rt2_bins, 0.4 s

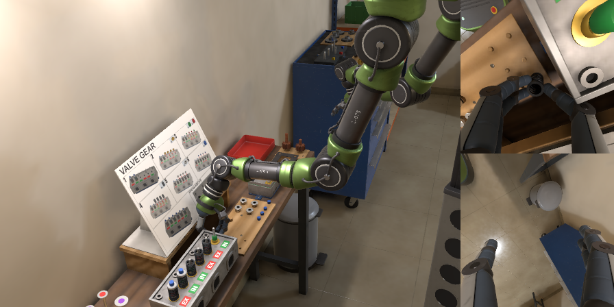R 559 -414 959, 27 -10 -96, 96 -1 27, 126, tips 0 -75 146, 12 74 147, -12 74 147. L 525 416 892, -1 -2 -100, 28 96 -2, 18, tips 0 17 145, 12 -18 147, -12 -18 147. Base. Camera -413 1164 1867, 64 -58 -50, -70 -71 -8

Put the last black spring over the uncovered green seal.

0 128 128 128 128 128 128 0 128 128 128 128 128 128 128 128 128 127 128 157 128 128 128 249 128 129 129 128 129 128 128 128 128 128 128 128
